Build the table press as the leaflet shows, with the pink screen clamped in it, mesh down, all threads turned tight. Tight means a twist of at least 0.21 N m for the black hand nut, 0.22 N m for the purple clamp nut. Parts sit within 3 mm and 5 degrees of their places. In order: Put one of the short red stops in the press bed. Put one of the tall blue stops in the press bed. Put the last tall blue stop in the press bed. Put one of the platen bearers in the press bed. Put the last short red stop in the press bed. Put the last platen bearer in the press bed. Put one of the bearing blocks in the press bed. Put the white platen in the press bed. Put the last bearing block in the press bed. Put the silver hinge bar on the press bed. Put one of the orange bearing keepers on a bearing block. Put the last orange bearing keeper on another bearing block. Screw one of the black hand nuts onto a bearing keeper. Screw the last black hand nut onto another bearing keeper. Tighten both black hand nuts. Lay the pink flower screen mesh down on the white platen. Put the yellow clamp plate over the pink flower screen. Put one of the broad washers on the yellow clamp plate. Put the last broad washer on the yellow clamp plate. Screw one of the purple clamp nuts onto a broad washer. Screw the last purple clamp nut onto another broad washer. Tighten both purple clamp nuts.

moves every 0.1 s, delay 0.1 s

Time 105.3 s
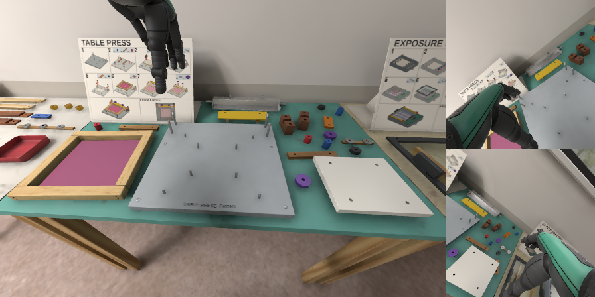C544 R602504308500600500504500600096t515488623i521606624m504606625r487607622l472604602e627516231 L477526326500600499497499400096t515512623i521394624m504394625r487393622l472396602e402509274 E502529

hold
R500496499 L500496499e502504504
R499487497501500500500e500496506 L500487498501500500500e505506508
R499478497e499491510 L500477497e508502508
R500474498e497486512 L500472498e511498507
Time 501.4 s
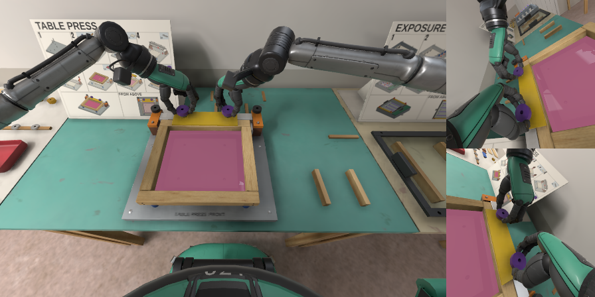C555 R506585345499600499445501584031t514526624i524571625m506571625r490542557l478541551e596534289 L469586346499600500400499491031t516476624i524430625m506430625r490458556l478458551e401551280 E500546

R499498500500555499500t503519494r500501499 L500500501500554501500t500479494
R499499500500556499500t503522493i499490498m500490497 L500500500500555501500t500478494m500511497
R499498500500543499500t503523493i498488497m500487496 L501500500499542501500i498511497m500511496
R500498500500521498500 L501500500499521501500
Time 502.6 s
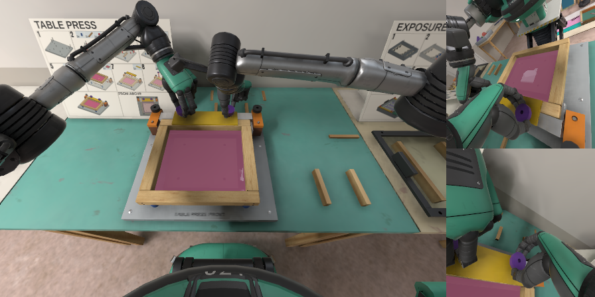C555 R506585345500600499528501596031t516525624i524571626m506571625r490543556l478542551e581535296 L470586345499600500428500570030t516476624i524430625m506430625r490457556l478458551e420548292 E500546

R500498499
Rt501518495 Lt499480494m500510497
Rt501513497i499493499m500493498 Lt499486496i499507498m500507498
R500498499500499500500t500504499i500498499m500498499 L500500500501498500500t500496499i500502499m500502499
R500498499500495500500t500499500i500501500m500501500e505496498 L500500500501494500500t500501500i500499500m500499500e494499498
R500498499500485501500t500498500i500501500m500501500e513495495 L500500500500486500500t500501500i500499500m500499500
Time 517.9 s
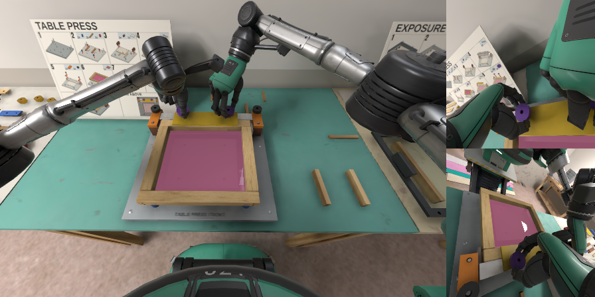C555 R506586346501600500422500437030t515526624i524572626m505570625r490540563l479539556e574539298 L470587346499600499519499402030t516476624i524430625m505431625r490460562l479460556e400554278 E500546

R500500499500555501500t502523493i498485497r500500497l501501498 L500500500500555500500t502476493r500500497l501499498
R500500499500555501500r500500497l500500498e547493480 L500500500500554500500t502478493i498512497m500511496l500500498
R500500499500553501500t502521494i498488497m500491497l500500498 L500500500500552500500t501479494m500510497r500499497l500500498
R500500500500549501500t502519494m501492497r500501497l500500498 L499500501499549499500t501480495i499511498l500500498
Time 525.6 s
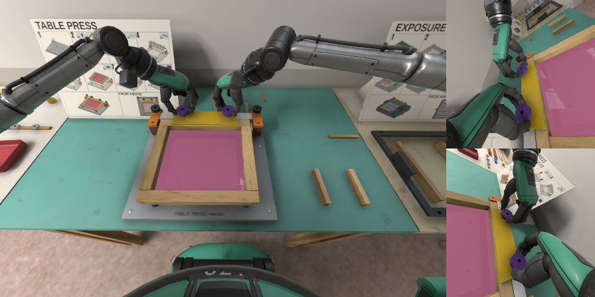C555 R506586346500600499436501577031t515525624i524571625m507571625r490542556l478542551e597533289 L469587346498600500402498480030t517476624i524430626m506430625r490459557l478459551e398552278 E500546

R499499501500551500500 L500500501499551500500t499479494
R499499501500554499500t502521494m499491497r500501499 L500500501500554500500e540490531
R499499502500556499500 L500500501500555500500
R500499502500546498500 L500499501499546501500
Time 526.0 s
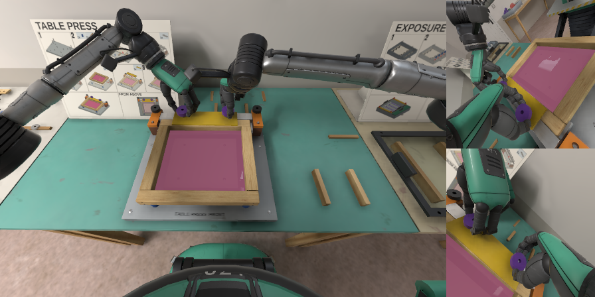C555 R505586346499600498506502600031t512525624i524570625m506571625r490543556l478542551e586534294 L470587346500600501415500552030t518476624i524430625m506431625r490457556l478458551e414550289 E500546

R500499501500525498500 L500499501499525501500t496480494
Rt507521494
R501498501500502499500
hold
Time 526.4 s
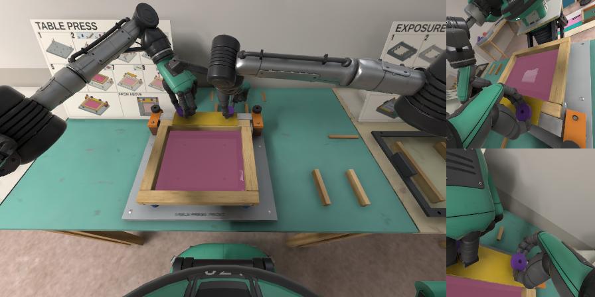C555 R505586346499600499527501596031t511525624i524570625m506571625r490543556l478542551e581535296 L470587346500600500428500569030t520475624i524430626m506431625r490457556l478458551e420548293 E500546

Lt493480494m500509497
Rt504512497i499496499m500494498 Lt496489498i499507499m500505499
R501499501500498499500t500501500i500499500m500499500 L500500500500499501500t500499500i500501500m500501500
R502499500500492500500t500499500i500501500m500501500 L500500500500493501500t500501500i500499500m500499500
R502499500499483500500t500499500i500502500m500502500 L499500500500483500500t500501500i500499500m500498500
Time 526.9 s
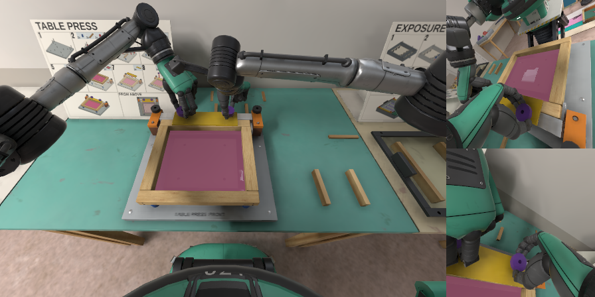C555 R505586346499600500523500597034t512522624i524570625m506571625r490543556l478542551e582535296 L470587346499600500425499566033t520477624i524428626m506430625r490457556l478458551e419548292 E500546

R501500500499471500500t500499500i500503500m500503500 L499500500500474500500t500502500i500498500m500498500
R501501499499456500500t499499500i500503500m500503500e531500486 L499500500500468500500t500502500i500498500m500498500
R502501499500448500500t500495500i500505500m500505500r500499502l500499501 L500500500500465500500t498506500i499495500m500495500r500502502l500501501e469505480
R503500500500447500500t502495500m500503500r500498506l501498505 L500500499500466500500t497505500m500494499r500503504l501502505
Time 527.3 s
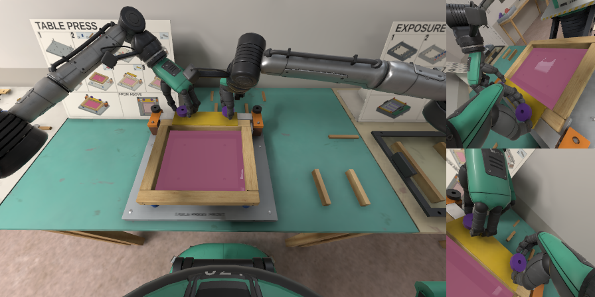C555 R506586346500600499467501595040t512520624i524574625m506575625r490543556l478542551e593534291 L469587346498600500404499529039t519479624i524425626m506426625r490458556l478458551e408551286 E500546

R502499500500449501500t503496500r500499505l500499503e516498490 L500500499501468499500t496504500i500497500m500496500r500502506l500501503
R501500500500451501500t502499500r500499503l501498505 L500500499501469499500i500500499m500499500l501502505
R500499501500452501500i500501500r500500502l500499504 L499500499500470499500l500501504
R500500501500452501500r500500502 L499500499500470499500r500500502
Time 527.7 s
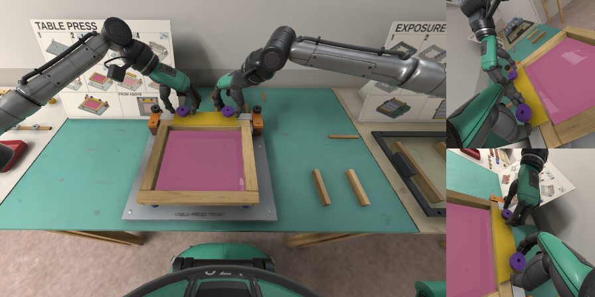C555 R506586346501600499414502550046t514516624i524577625m506577625r490541561l478539557e597536289 L469587346499600500401499484045t516483624i524423625m506422625r490460562l479461557e399552278 E500546

R500500500500451501500t501500500r500500502 L500500499501470500500r500500502
R500500500500449501500r500500502l501500502 L501500499500469500500r500500502l501500502
R499500500499446501500r500500502e459506519 L500499499500466500500r500500502
R499500500499443500500r500500502 L500499499500464500500r500500502
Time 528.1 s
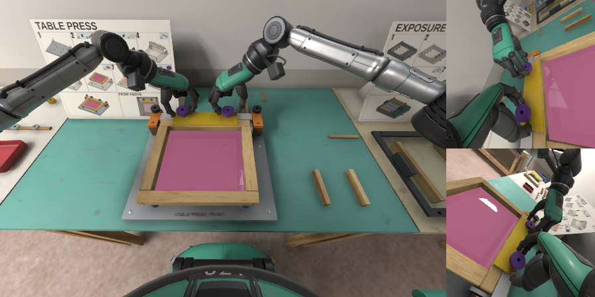C555 R506586346500600500402500480046t515516624i524577625m506577625r490541564l479539559e585541294 L469587346498600499419498441046t516483624i524423625m506422625r490460565l479461559e393551273 E500546

R499500500500442500500 L500499499501464499500
R499500500500451500500r500499501e443490514 L500499500501469499500e498497499
R500499500499472500500 L500499500500482500500
L501499500500494500500
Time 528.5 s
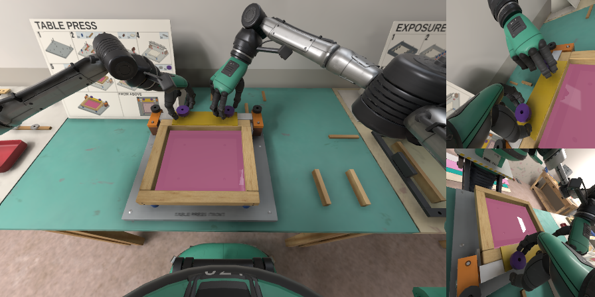C555 R506586346499600500435499424046t515516624i524577625m506577625r490540566l479539560e565538299 L469587346499600500450499414046t516483624i524423625m506422625r490460566l479461560e392550272 E500546

R501500499500499499500
hold
hold
hold
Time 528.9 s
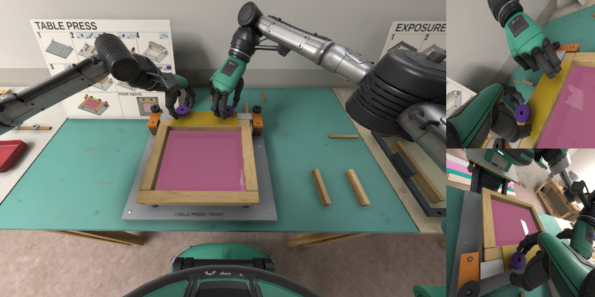C555 R506586346500600500436499423046t515516624i524577625m506577625r490540566l479539560e564538300 L469587346499600500450499413046t516483624i524423625m506422625r490460566l479461560e392550272 E500546

hold
hold
R500499499t500505500i500496500m500496500 L499499499t499496500i500504500m500504500
Rm500495500 Lt499495500m500505500
Rt500505500i500496500m500495500 L499500499499500500500i500504500m500505500
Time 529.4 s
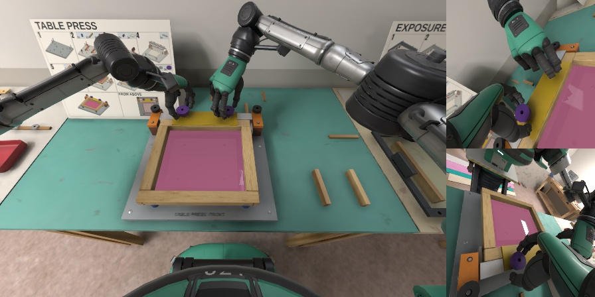C555 R506586346500600500436500424040t515519624i524574625m506574625r490540566l479539560e565538300 L469587346499600500450499413040t515481624i523426625m506426625r490460566l479461560e392550271 E500546

Rt500504500i500496500m500495500 Lt500496500i500504500m500505500
Rt500504500i500496500m500495500 Lt500496500i500499500m500505500
Rt500504500i500501500m500500499 Lt500496500m500499500
Rt499500500i499500500m500499499 Lt500501500i500499500m500501500
Rt501512497i499494499m500493498r500500499l500500499 Lt501489497i499507499m500507497r500500499l500500499
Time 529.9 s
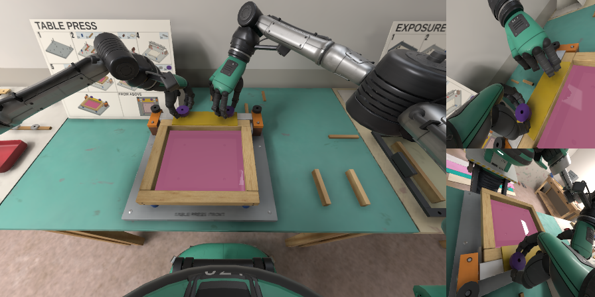C555 R506586346500600500436500424034t515523624i523572625m506572625r490540565l479539560e565538300 L469587346499600499450499413034t515476624i524426625m506428625r490460566l479461560e392550272 E500546

Rt502524493i499487497m500486496r500500497l500500497 Lt502477493i499513498m500514495r500500497l500500497
R500499500500501500500t503533488i498483496m499482494 L500500500500502500500t503467488i498517496m499518493
R500499500500510500500r500500497l501500497 L500499500500510500500m499517494r500500497
R500499499500520500500i498483496m499482494r500500497l501501497 L500499500500519500500t502472490i499514497m499515495r500500497l501499497
R500499499500525500500 L500499500500525500500t501477493i499512498m500513496
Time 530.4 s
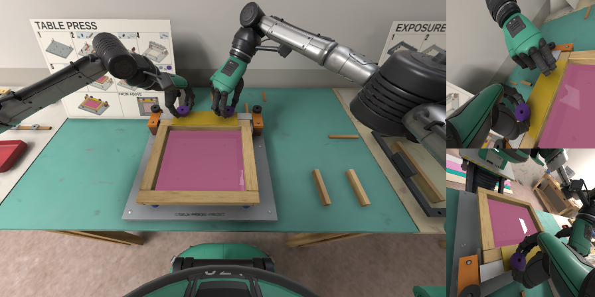C555 R506586346500600499426500433030t513525624i524570625m506571625r490540562l479540556e570539299 L469587346499600499438498421030t517474624i523428625m505430625r490460562l479461556e392550271 E500546

R499499500500526500500t507532488m500482493r500500497l500500498 L501499500500526500500t499477493r500500497
R499499501500527500500i497486496r500501497l500500498e529499492 L501500500500526500500t497474491i498513497m501513496r500499497l500500498
R499499501500525501500 L500500500500524499500t496470489i499514496m501514495l500500498
R499499501500516501500t509532488r500501498l500501498 L501499500500516499500t495469488i499515496m501515495r500499497l500500498
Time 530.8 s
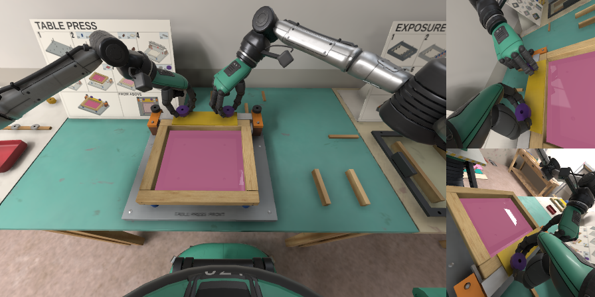C555 R506586345501600499407500463030t512525624i525569625m507571625r490541558l479540553e581539296 L469587346499600499415499448029t520474624i523429625m505431625r490459559l479460553e393551273 E500546

L501500500500507500500l500499498
Lt494469488i498514496r499499498
Rt510532488i497486496m498481493r499501499l500501499
R499499502501504500500 L500500500500503500500
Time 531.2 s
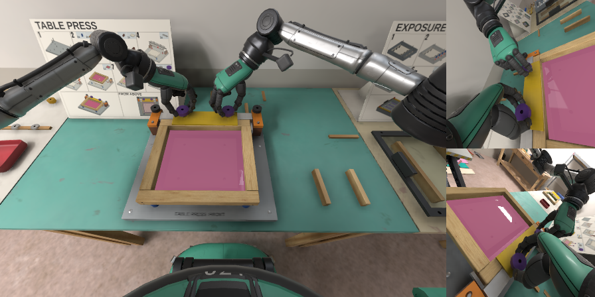C555 R506586345500600499405500468030t512525624i524569625m507571625r490541557l478541552e583539295 L469587346499600500412499453029t520474624i523430625m505431625r490458556l478459552e394551274 E500546

R499499502501513500500 L500500500500512500500t493469488r500498499l500499499
R499499502500521500500t510532488r500502499 L500500500500521500500
R500499502500517501500 L501500500500517500500
Lt491470488i499514496m501515494
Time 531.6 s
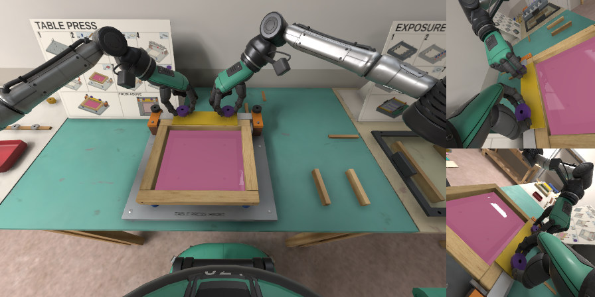C555 R506586345500600499401500487029t514525624i524568625m506571625r490543556l478542551e588539293 L469587346499600500404499471029t520474624i523430625m505431625r490457555l478458551e396552276 E500546

R499499503501503500500
hold
R500499503500502500500 Lt490469488
R500499503500503500500 L500500500499503500500
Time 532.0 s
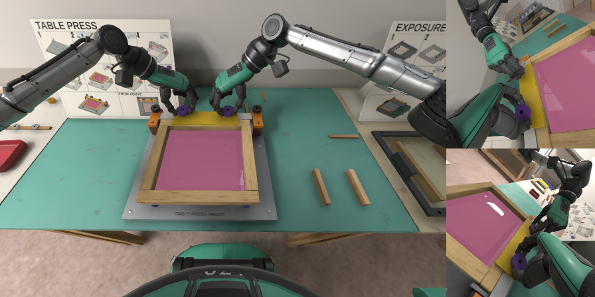C555 R506586345500600499401500488029t514525624i524568625m506571625r490543556l478542551e588539293 L469587346499600500404499471029t520474624i524430625m505431625r490457555l478458551e396552276 E500546

R500499503500511500500 L500500500499510500500t489469488
R500499503500517500500e511493495 L500500501500516500500
R500499503501514500500 L501500501500513500500
L500500501500507500500t488469487
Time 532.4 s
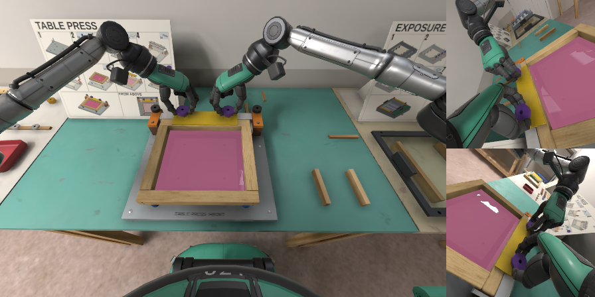C555 R506586345500600499400500503029t514525624i524568625m506571625r490543556l478542551e591538292 L469587346499600500401499486029t519474624i524430625m505431625r490457555l478458551e399552278 E500546

hold
hold
Rt508525492i498491497m499486495 Lt495477493i499510498m501512496
Rt503509498i499497499m500495498 Lt496492498i500503499m501504499
Rt500499500i500501500m500501500 Lt500501500i500499500m500499500
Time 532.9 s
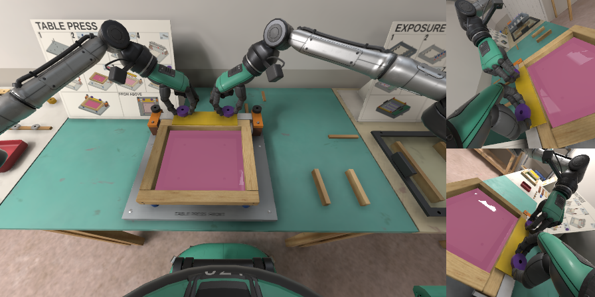C555 R506586345500600499400500504030t514525624i524568625m506571625r490543556l478542551e591537292 L469587346499600500401499487029t520475624i524430625m505431625r490457555l478458551e399552278 E500546

Rt500499500i500501500m500501500 L500500500t499501500i500499500
Rt500498500i500501500m500501500 Lt499502500i500498500m500498500
Rt500498500i499501500m500502500 Lt498502500i500498500m500498500
Rt500494500i499505500m500505500r500499501l500499501 Lt498507500i500494500m500494500r500501501l500501501
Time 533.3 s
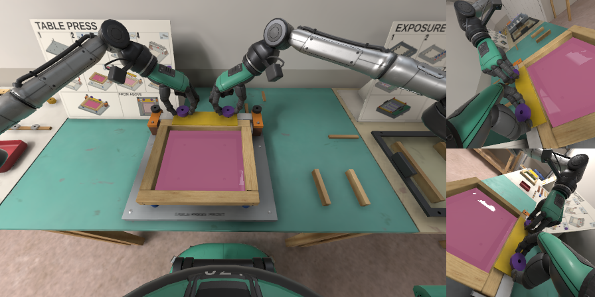C555 R506586346500600499400500505035t514522624i525571625m506573626r490543556l478542551e591537292 L469587346499600500401499488035t520477624i524427625m505428625r490457555l478458551e399552278 E500546

Rt501489500i499512500m500510500r500499502l500500503 Lt496513500i500489501m501489500r500501502l501503503
Rt501486500i499519500m500514500r500498506l501498505 Lt496516500i500484500m501485500r500502506l501502505
Rt501484500i499518500m500516500r500499504l500499503 Lt497517500i500482500m501483500r500501504l500501503
R500500499t500485500i500514500m500515500r500499507l501497504 Lt498514500i500486500m501486500r500502507l500499504
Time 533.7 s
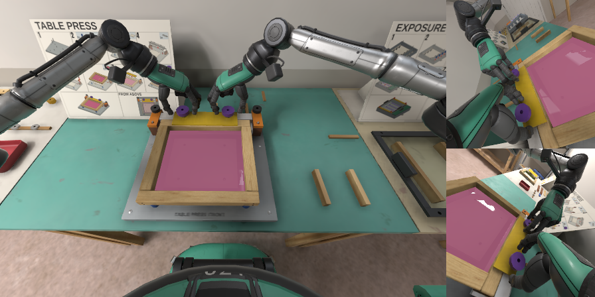C555 R506586346500600500400500505066t515508624i524589626m506587626r490541561l478540556e591537291 L469587346499600499401499488067t516493624i524411625m506412626r490459560l478460555e399552278 E500546

Rm500509500r500499505l501499503 Li500493500r500501505l500501504
Ri500503500 Lr500501505l501501504
Lr500500502
Rr500500501l500500501
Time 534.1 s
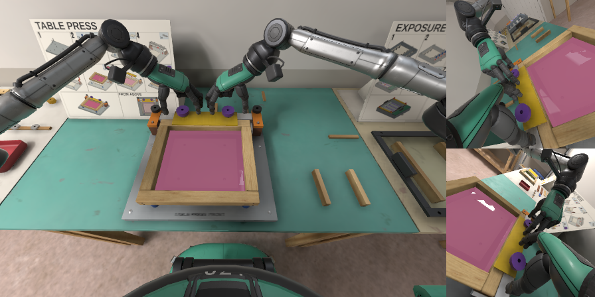C555 R506586346500600500400500505084t515497624i524596625m507596626r490540566l479539559e591537291 L469587346499600500401499488083t515502624i524404625m506404626r490460566l479461559e399552278 E500546

Rl500500501
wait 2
R501497500 L500497500
R506483499 L495483499500499500500
R515470498500501500500 L486470496
R536473494500503500500 L466472491500497501500e479485484
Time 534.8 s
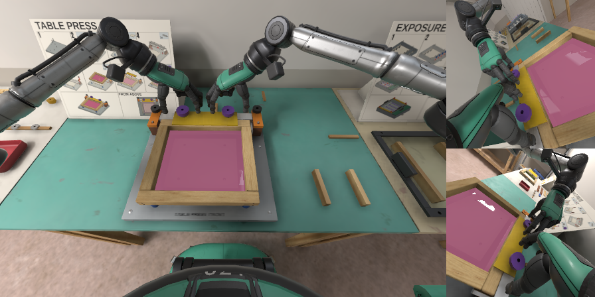C555 R508582345500600500400500505084t515497624i523596625m507596626r490540566l479539559e594535290 L468582345499600500401499487083t515502624i524404625m506404626r490460566l479461559e398550277 E500546

R556485490499505500500 L446483486500495501500e469486471
R568493489499505500500 L435490483500495500500e466488462
R570496489499505500500 L433492482499495500500
R570496489499505500500e537497459 L435493484499495500500
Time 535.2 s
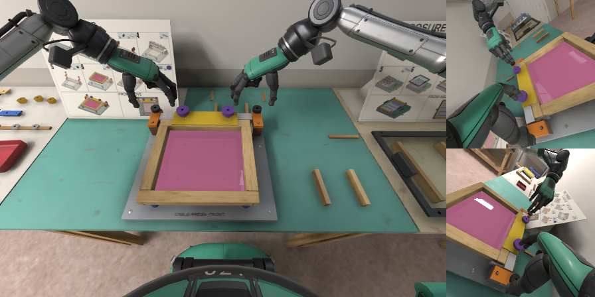C555 R531576342500600500401500512084t515497624i523596625m507596626r490540566l479539559e610534277 L445575340499600500402499481083t515502624i524404625m506404626r490460566l479461559e385544263 E500546

R570496489499505500500e532496459 L440494486499495500500
R571495490499505500500e526497462 L452495488499496500500
R570496490499505499500e522498462 L466496491500497501500
R568496490500505499500 L482498496
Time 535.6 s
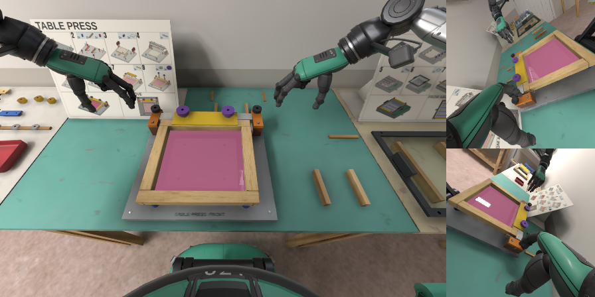C555 R560573338499600500402500519084t515497624i523596625m507596626r490540566l479539559e622533261 L423573334500600500403499475083t515502624i524404625m506404626r490460566l479461559e378540252 E500546

R563496491500504500500 L494499499
R550497493499503500500 L500500500499500500500
R536499495499502499500
R519499497
